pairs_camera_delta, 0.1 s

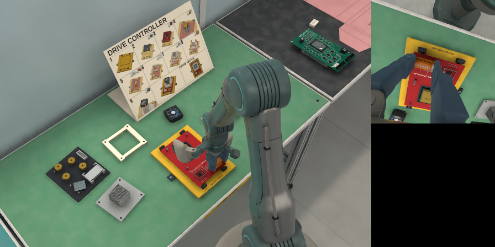R 94 145 1425, -1 60 80, -73 54 -41, 39. Base. Camera 1273, 1 -60 -80

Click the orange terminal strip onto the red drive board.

position x=+0 y=+2 z=+3 rotation rx=+0.4 ry=+0.0 rz=+0.0 grip=+15 | base forward=+0 left=+0 turn_left=+0.0
